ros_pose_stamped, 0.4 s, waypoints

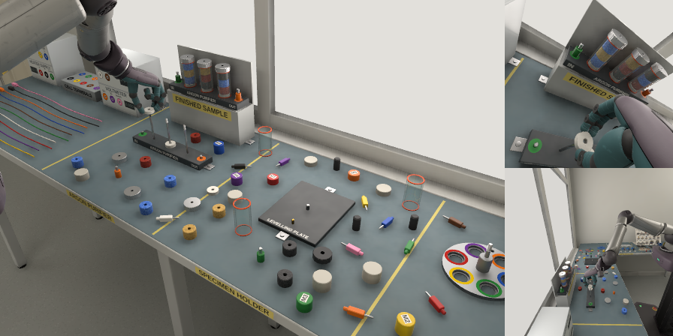R 587 292 124, 0 0 -100, 100 -7 0, 24, tips 15 27 125, 23 65 125, 6 66 126, -10 42 58, -22 41 53. Base. Camera 103 -806 665, 51 66 -55, 78 -63 -4
pose: {position: {x: 0.5868, y: 0.2916, z: 0.1241}, orientation: {x: -0.731, y: -0.683, z: 0.000, w: 0.000}}
gripper: {position: 0.0240}
thumb: {thumb_x: 0.0149, thumb_y: 0.0267, thumb_z: 0.1249}
index: {index_x: 0.0234, index_y: 0.0653, index_z: 0.1254}
middle: {middle_x: 0.0064, middle_y: 0.0660, middle_z: 0.1256}
ring: {ring_x: -0.0104, ring_y: 0.0417, ring_z: 0.0582}
little: {little_x: -0.0216, little_y: 0.0408, little_z: 0.0528}
base: {forward: 0.0000, left: 0.0000, turn_left: 0.000}

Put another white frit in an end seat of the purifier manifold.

pose: {position: {x: 0.5869, y: 0.2921, z: 0.1147}, orientation: {x: -0.731, y: -0.683, z: 0.000, w: 0.000}}
gripper: {position: 0.0087}
thumb: {thumb_x: 0.0152, thumb_y: 0.0339, thumb_z: 0.1235}
index: {index_x: 0.0238, index_y: 0.0621, index_z: 0.1254}
middle: {middle_x: 0.0062, middle_y: 0.0621, middle_z: 0.1240}
ring: {ring_x: -0.0106, ring_y: 0.0419, ring_z: 0.0581}
little: {little_x: -0.0211, little_y: 0.0404, little_z: 0.0529}
base: {forward: -0.0001, left: -0.0002, turn_left: 0.000}
